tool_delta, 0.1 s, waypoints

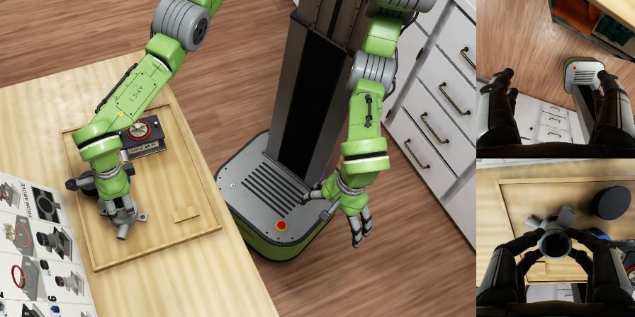R -225 1022 519, 0 100 0, -37 0 93, 31, tips 19 -23 145, 18 24 146, -18 24 145, -18 -25 146. L 267 967 466, 0 100 0, -74 0 68, 126, tips 18 74 147, 18 -74 147, -18 -74 147, -18 74 147. Base. Camera 1114, 5 84 53, 100 -5 0

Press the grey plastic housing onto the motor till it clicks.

R500500500500500500485t499515494i500476491m500475491r500527490 L500500500500500500500 B500500500
